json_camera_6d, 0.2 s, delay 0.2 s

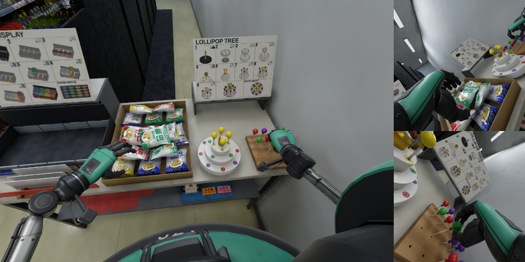R 331 53 690, 31 23 92, -19 -94 30, 19, tips 16 30 123, 24 64 125, 6 64 125, -10 40 60, -21 41 54. L -238 103 547, 26 14 96, -40 92 -2, 64, tips 15 -7 124, 21 -86 125, 4 -86 125, -12 -87 121, -27 -89 109. Base. Camera 675, 0 -63 -77
{"right": {"position": [0.331, 0.053, 0.690], "rotation": [-0.930, 0.269, 0.248, -0.192, -0.936, 0.297], "gripper": 0.019, "thumb": [0.016, 0.030, 0.123], "index": [0.024, 0.064, 0.125], "middle": [0.006, 0.064, 0.125], "ring": [-0.010, 0.040, 0.060], "little": [-0.021, 0.041, 0.054]}, "left": {"position": [-0.238, 0.103, 0.547], "rotation": [0.878, 0.377, -0.296, -0.401, 0.916, -0.020], "gripper": 0.064, "thumb": [0.015, -0.007, 0.124], "index": [0.021, -0.086, 0.125], "middle": [0.004, -0.086, 0.125], "ring": [-0.012, -0.087, 0.121], "little": [-0.027, -0.089, 0.109]}, "base": [0.000, 0.000, 0.000]}

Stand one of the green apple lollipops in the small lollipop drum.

{"right": {"position": [0.260, 0.076, 0.633], "rotation": [-0.912, 0.379, 0.159, -0.329, -0.905, 0.271], "gripper": 0.004, "thumb": [0.015, 0.042, 0.121], "index": [0.023, 0.059, 0.124], "middle": [0.006, 0.058, 0.123], "ring": [-0.010, 0.041, 0.057], "little": [-0.021, 0.041, 0.052]}, "left": {"position": [-0.238, 0.103, 0.547], "rotation": [0.878, 0.377, -0.296, -0.400, 0.916, -0.020], "gripper": 0.063, "thumb": [0.016, -0.008, 0.124], "index": [0.021, -0.087, 0.125], "middle": [0.003, -0.086, 0.125], "ring": [-0.012, -0.087, 0.121], "little": [-0.027, -0.089, 0.109]}, "base": [0.000, 0.000, 0.000]}
